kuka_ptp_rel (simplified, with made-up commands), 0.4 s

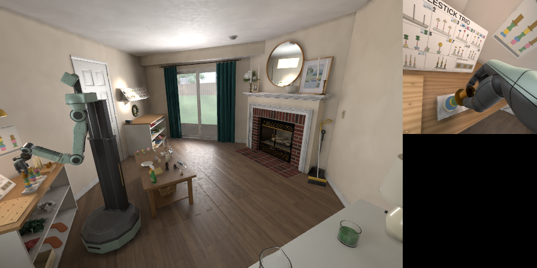R joints 54 9 117 -24 -95 32, 318 -449 183, -1 -1 -100, -9 -100 1, 12, tips 16 34 149, 25 77 150, 8 53 84, -14 51 75. Torso joints 685. Base. Camera 1353 1292 853, -94 -16 -29, -15 99 -4

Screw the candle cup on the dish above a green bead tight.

PTP_REL {A1 0.07, A2 0.01, A3 -0.01, A4 0.06, A5 0.02, A6 -0.04}
GRIP(19.4)
SET_thumb({thumb_x -4.6, thumb_y -22.6, thumb_z 4.0})
SET_index({index_x -3.8, index_y 21.8, index_z 5.0})
